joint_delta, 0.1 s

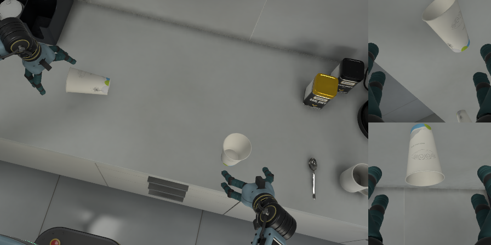R joints 56 112 -69 99 -48 49 44, 425 -534 193, 58 27 -77, -34 94 8, 102, tips 19 -59 131, 19 59 131, -19 59 131, -19 -59 131. L joints 98 22 -93 66 -81 82 15, 595 79 211, 11 -16 -98, 86 -48 18, 109, tips 19 62 131, 19 -63 131, -19 -63 131, -19 62 131. Torso joints 783. Camera 135 -344 1283, 35 1 -94, 22 -97 7

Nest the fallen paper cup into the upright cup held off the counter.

R569476361455632443296501t500500500i500501499m500501499r500499499 L469515486493479445596499t500500500i500500500m500500500r500501500
